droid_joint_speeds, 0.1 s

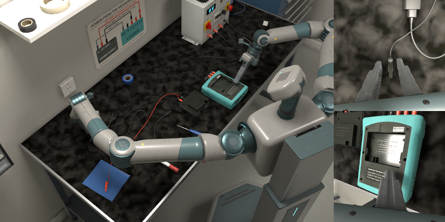R joints 107 45 -103 118 -63 57 -138, 502 -79 83, -9 51 -86, 38 -78 -50, 0. L joints 113 76 -114 68 -80 87 -44, 551 715 39, 8 -6 -99, -58 -82 1, 32. Torso joints 636. Base. Camera -600 790 1501, 59 -25 -77, -42 -91 -3

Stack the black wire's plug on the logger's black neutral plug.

[-0.04, -0.03, -0.07, 0.00, -0.07, -0.09, 0.00, 1.00, -0.10, 0.02, -0.01, -0.06, 0.13, -0.10, -0.26, 0.75, 0.000, 0.000, 0.000, 0.00]
